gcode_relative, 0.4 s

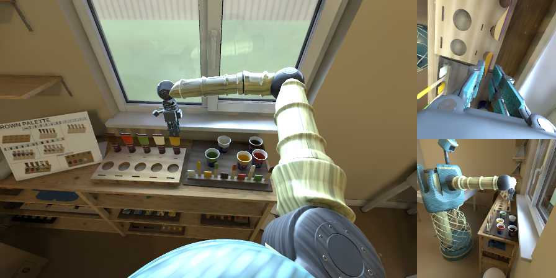R 756 -298 201, 0 0 -100, 77 -64 0, 20. Base. Head -37 42. Camera 118 -50 741, 60 -44 -67, -60 -80 0

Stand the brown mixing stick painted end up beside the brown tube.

G91 G1 X-73.2 Y-44.4 Z19.8 A0.0 B-0.2 C-0.5 S20.0
